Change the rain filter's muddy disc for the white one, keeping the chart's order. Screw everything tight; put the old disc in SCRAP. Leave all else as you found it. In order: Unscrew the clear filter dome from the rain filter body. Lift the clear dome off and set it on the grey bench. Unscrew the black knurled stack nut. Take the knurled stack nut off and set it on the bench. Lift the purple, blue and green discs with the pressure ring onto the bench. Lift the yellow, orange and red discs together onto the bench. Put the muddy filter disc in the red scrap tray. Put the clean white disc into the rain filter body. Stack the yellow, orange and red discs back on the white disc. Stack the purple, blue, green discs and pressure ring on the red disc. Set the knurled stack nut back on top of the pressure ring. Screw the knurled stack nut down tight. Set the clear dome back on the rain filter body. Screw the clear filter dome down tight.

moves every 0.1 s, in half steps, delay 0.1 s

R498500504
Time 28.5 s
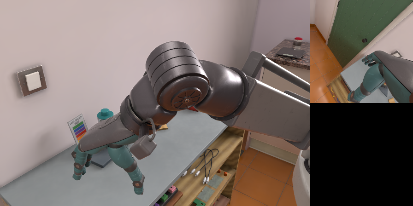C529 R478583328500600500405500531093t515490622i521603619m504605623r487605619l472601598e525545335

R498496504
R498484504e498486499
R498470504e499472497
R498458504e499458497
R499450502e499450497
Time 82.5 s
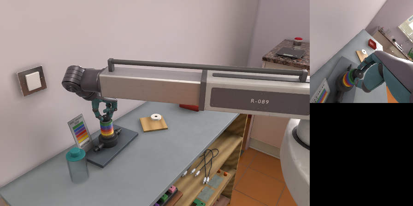C529 R450633462500600500562500579024t515527622i524567623m506566623r492531578l482532570e460584432

R500500500498398499500t501510497i499497499m500496498r500499497l501500498
R500500500500390500500t502516495i499494498m500492497r500499496l502499496
R500500500499386502500t501514496i499493498r500499496
R500500500499386502500r500499496l502500496
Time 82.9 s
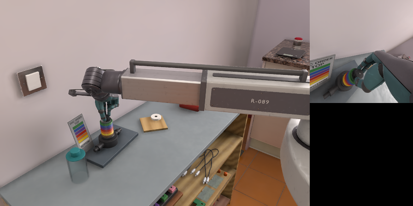C529 R450633462501600500498501600022t515529621i523567623m506565622r492530576l482532568e478584429

R500498500499386502500t501512497i499492499r500499496l502500496
R500500500499386502500r500499496l501499496
R499500502497386501500r500499496l501499496
R499500502497386501500i499492498m500492497r500499496l500499496
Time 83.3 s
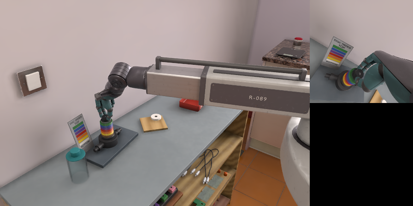C529 R450633462502600500426501567021t515530621i523567623m506566622r492529572l484531563e497583438

R500502500497388501500r500499496
R500502500497388501500t502512496r500499496l500500498
R500502500496388500500
R500502500496388500500
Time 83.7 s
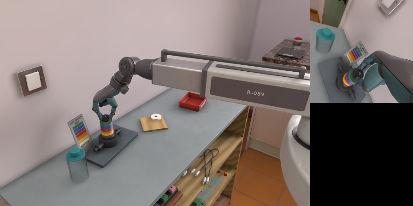C529 R450633462501600501400501492021t514530621i523566623m506566622r492528568l483530559e500583456

R498502499496388500500r500500497l500501499
R500502500496386498500
R500502500496392498500t502510497i500495499m500495498r500500499
R500502500496422498500t501504499i500499500m500499500r500500501l500500501
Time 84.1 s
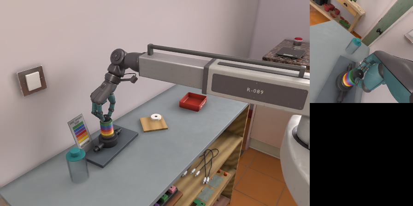C529 R450633462500600501437501422021t514529621i523566623m506565622r492528565l483531557e487583473

R500502500497454496500t500501500i500501500m500501500
R501502498499480497500t499500500r500500501
Ri500501500m500502500
Rt500499500i500502500
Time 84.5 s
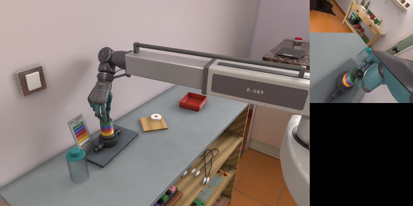C529 R450633462500600500472500404024t514527622i524567623m506566622r492528566l483531558e476584477

Rt501498499i500504500m500504500
Rt501495500i500505500m500506500r500500503l500500504
R499500502500502500500t502494500l500500505
R499498502500508500500t501496500i500503500r499503507
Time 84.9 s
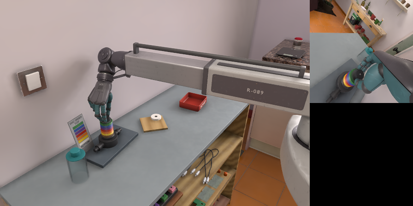C529 R450633462500600500472500404031t514525621i524571623m506570622r492528567l483531558e476584477

R499498502500520500500t501499500r499502506l500501508
R502498501500540500500
R502500501500564500500r500501503l500501503
R502500501502588501500r500501502l500501502
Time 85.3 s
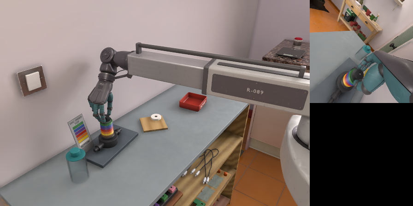C529 R450633462500600500458500409037t515521622i524573623m506573622r491530575l483531567e480584476

R501500503502604501500r500501502l500501502
R500498500502612501500
R500498500502612501500l500501502
R500498500503614504500l500501502
